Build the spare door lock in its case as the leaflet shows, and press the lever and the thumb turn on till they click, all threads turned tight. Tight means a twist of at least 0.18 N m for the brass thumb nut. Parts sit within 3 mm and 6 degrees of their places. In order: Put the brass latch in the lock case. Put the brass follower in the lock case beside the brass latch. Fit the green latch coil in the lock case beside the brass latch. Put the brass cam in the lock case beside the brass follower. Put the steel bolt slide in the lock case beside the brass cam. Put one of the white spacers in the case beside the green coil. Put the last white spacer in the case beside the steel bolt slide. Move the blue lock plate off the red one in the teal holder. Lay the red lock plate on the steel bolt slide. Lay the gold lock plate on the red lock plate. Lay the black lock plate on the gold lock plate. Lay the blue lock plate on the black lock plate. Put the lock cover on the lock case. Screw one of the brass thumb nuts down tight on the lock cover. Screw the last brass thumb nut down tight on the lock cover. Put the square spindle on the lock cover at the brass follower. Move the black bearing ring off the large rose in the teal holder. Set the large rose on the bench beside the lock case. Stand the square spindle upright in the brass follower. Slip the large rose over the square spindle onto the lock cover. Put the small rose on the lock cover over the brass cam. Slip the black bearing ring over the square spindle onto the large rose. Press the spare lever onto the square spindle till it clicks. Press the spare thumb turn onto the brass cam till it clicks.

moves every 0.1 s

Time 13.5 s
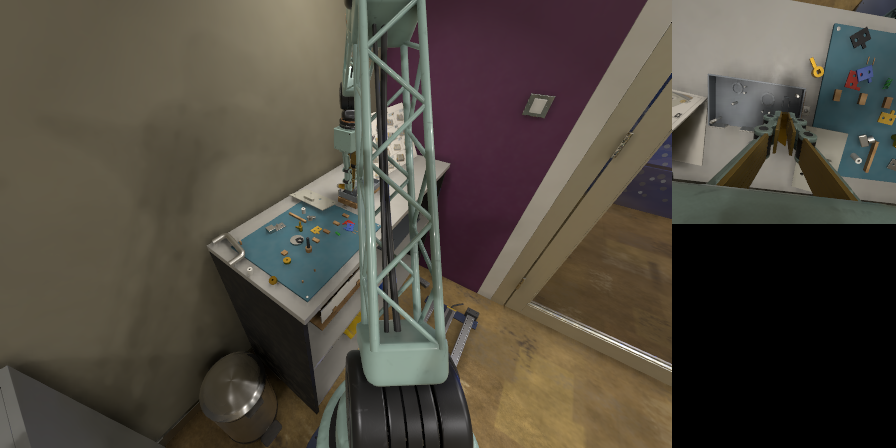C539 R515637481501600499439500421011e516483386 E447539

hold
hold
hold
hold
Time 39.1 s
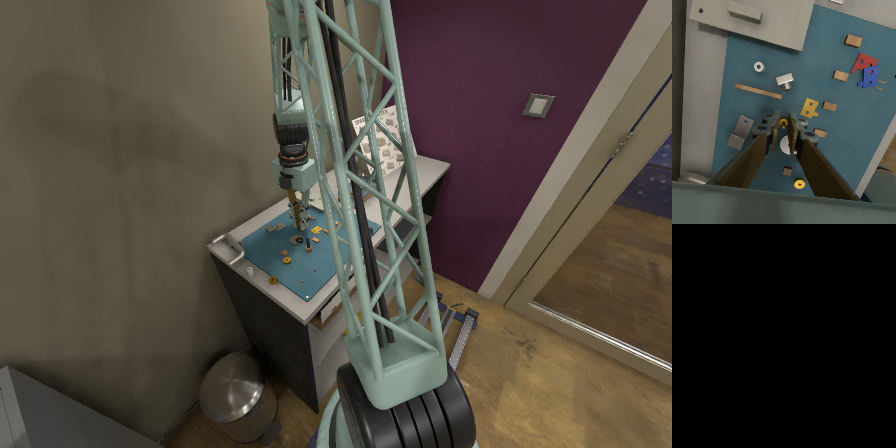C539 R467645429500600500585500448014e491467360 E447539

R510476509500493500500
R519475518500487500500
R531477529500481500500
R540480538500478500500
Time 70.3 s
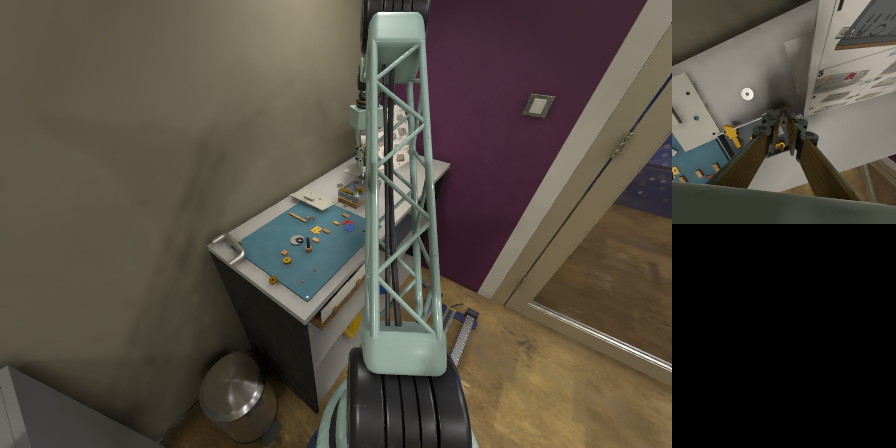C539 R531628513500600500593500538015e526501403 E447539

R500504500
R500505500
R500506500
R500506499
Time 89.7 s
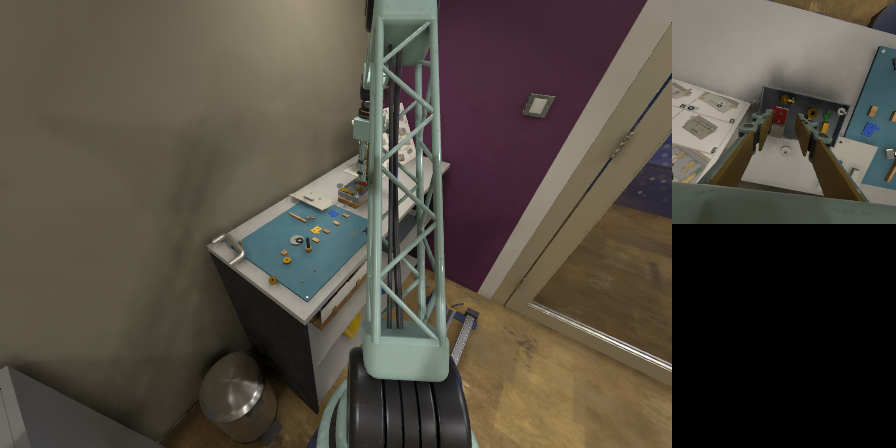C539 R531632497499600501448500415046e526490393 E447539

R469489457500476500500
R467493450499473500500
R465496448499471500500
R465498448498470500500
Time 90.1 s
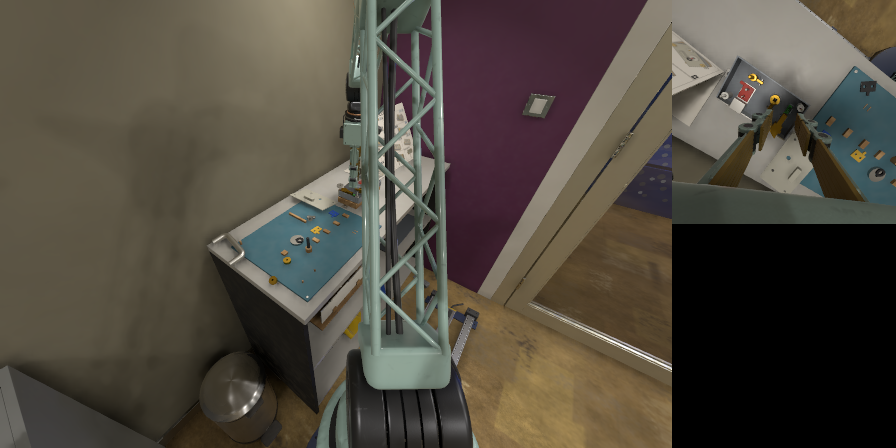C539 R517629477500600502485502401046e518476378 E447539

R464500447498469500500
R464502448497469500500
R465504449497470500500
R465507449497470500500
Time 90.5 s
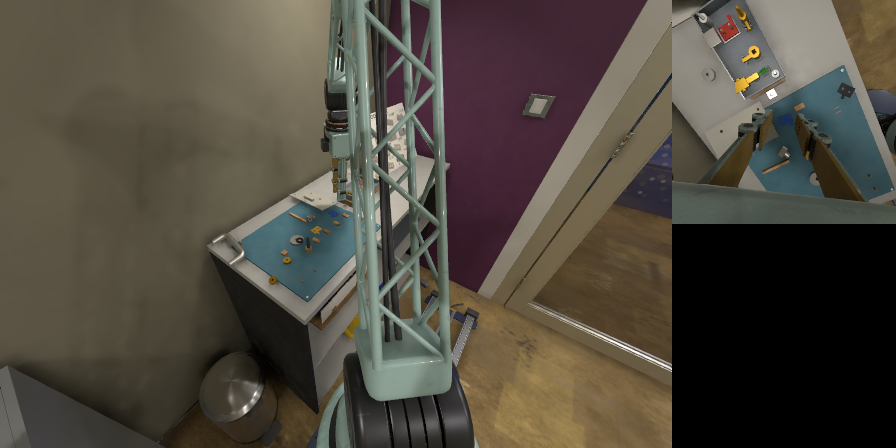C539 R501630454501600502531502405046e510467364 E447539

R466510449498471501500
R467514452498473501500
R474518462498478501500
R481520474497484501500
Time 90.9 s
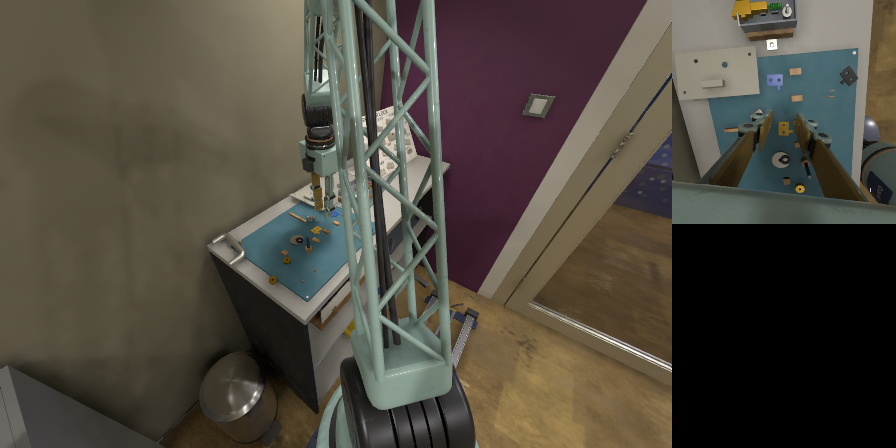C539 R487635434501600502566501425046e503462356 E447539

R491518487497491501500
R497515496498496501500
R500510500
R500506500
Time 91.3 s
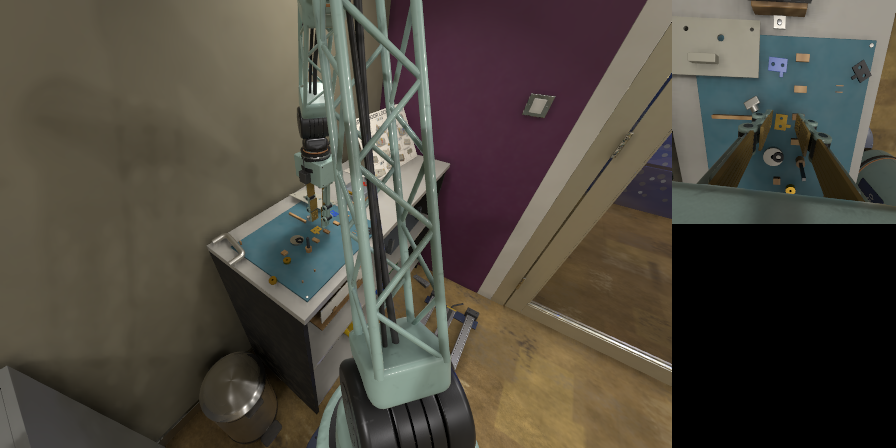C539 R485642431500600501572500431046e501464359 E447539

hold
hold
hold
hold
hold
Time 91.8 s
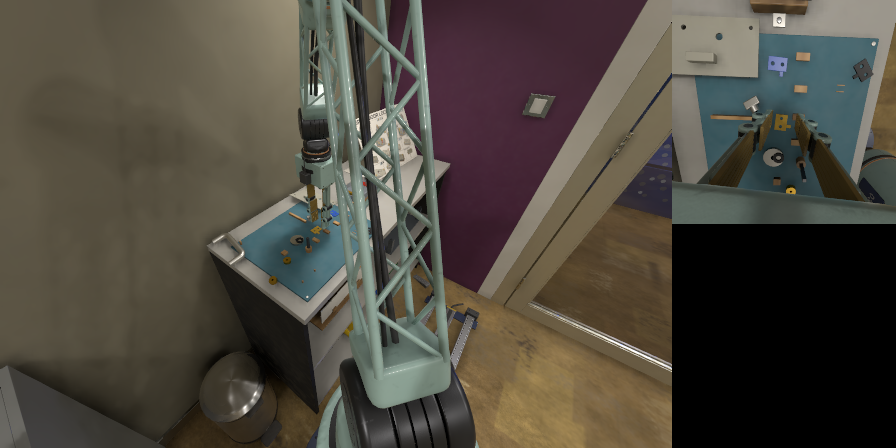C539 R485643431500600500572500431046e501465360 E447539

R496502495
R491504491
R489505489
R491506490
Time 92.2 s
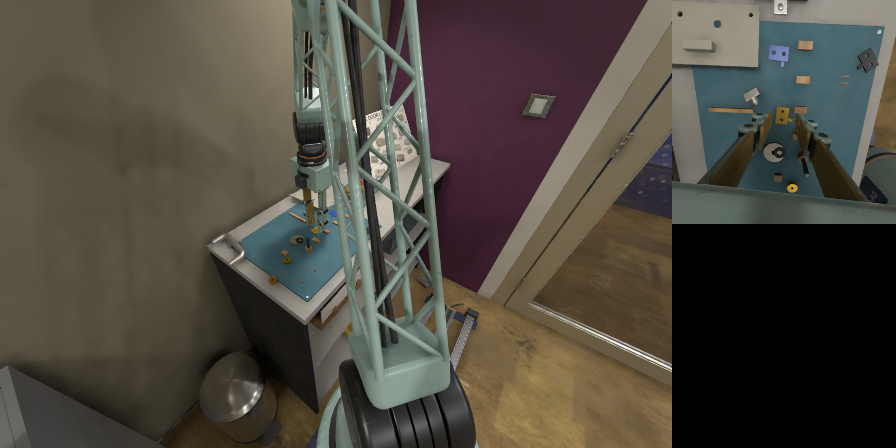C539 R481644427500600500572500431046e499465359 E447539

R495508493
R497510497
R499509499
R500507500
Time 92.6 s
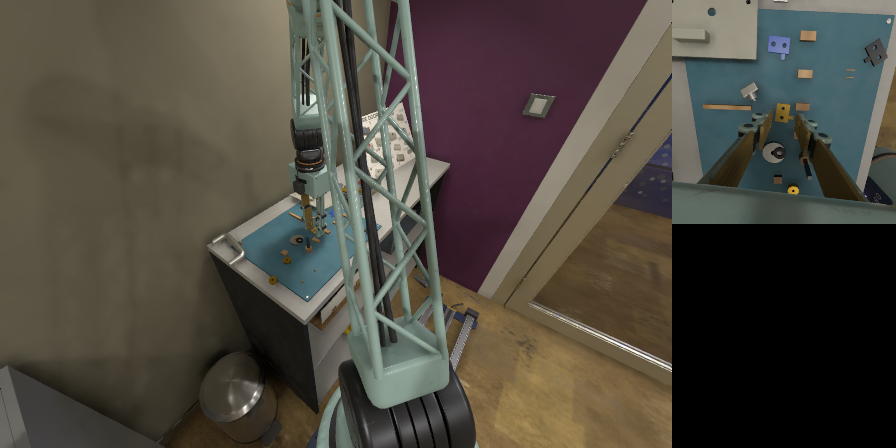C539 R480648426500600500572500431046e497466361 E447539

R500504500
R500502500
hold
hold
R500501500500500500490
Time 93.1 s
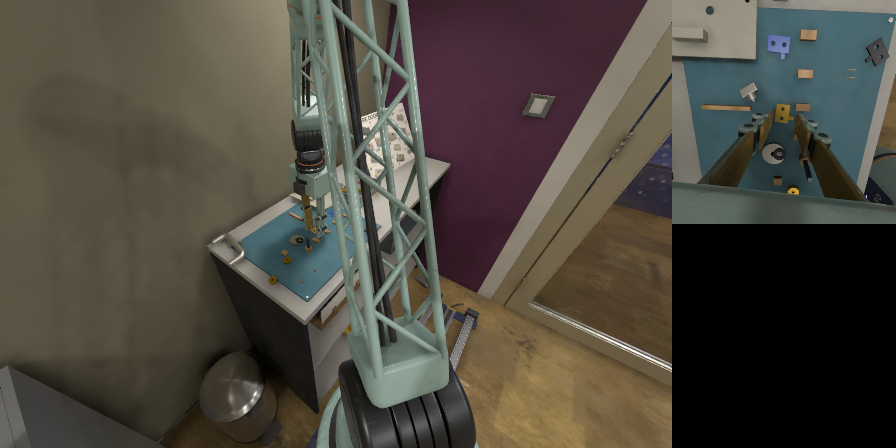C539 R480649426500600500572500431046e497466362 E447539

R500501500500500500490
R500501500500500500490
R500501500500500500496
R500501500500500500493
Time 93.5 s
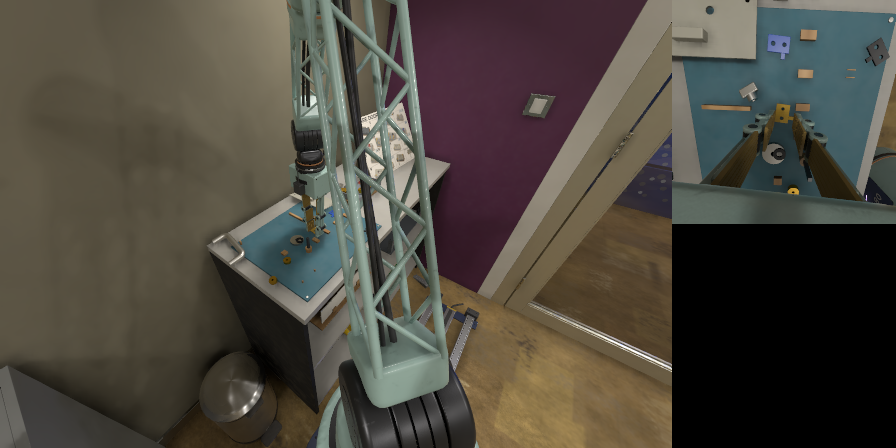C539 R480649426500600500572500431035e497467362 E447539

hold
hold
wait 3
R500492500
R501483501500499500500
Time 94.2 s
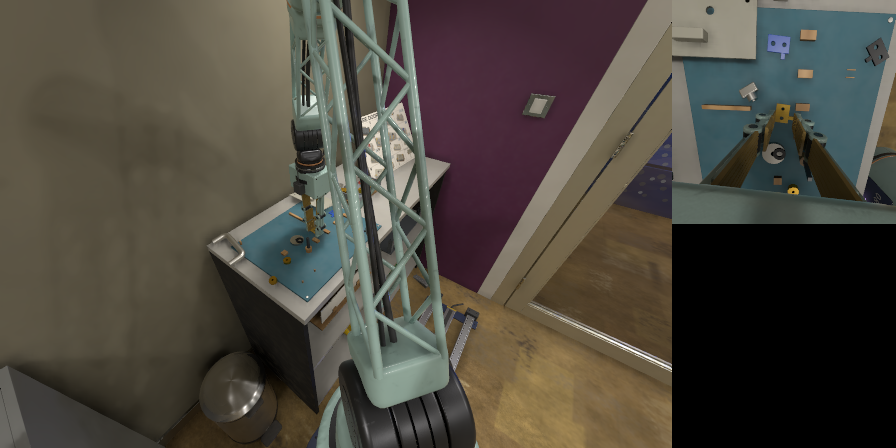C539 R480648426500600500572500431035e497466360 E447539

R505475507500493500500
R511473516500486500500
R521473529499480500500
R529476540500475500500
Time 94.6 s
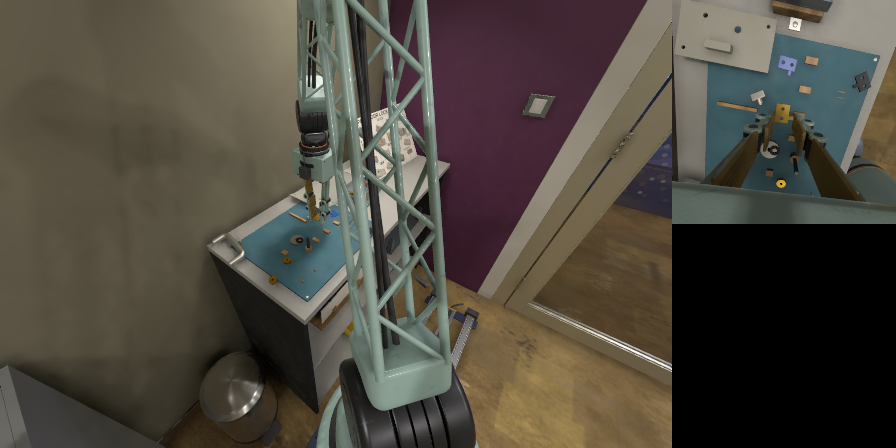C539 R485636433500600500584500446035e502463357 E447539

R534483548500471500500
R536486550501469499500
R537490552502469499500
R538493552502468499500
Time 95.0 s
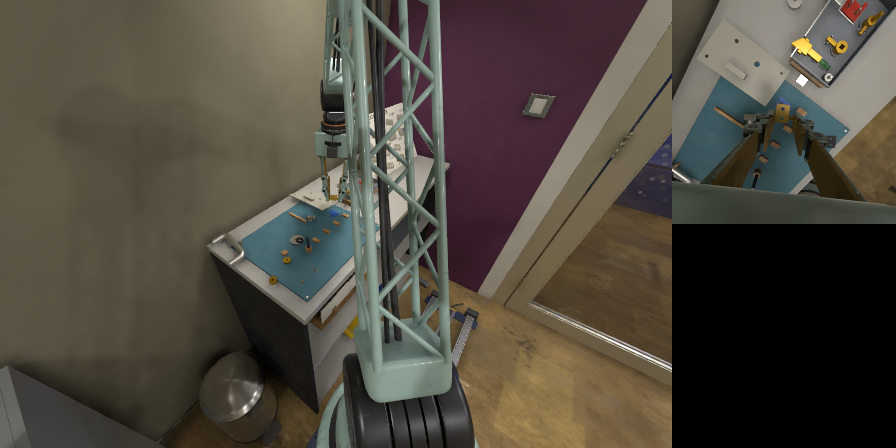C539 R500629453498600499599501489035e510468366 E447539

R538496552502468499500
R538498551502468498500
R538500552503468498500
R538502552503468499500
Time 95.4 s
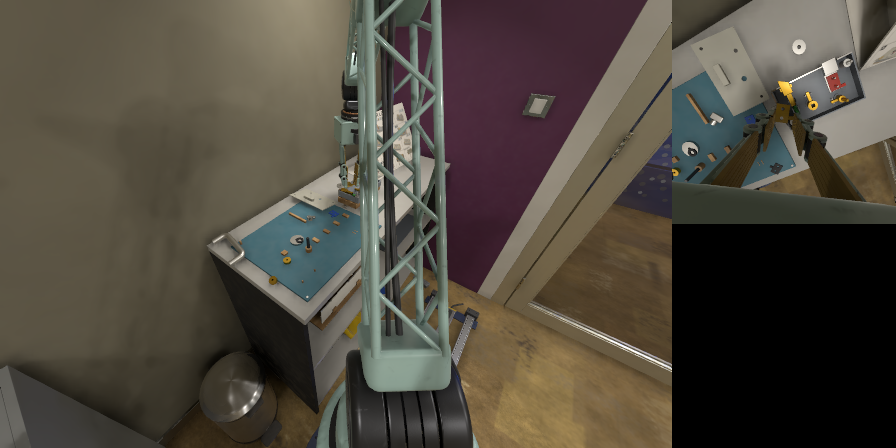C539 R517627475499600498593502537035e518477379 E447539

R538505551502470499500
R537508550502472499500
R530512542503476499500
R523515531503482499500
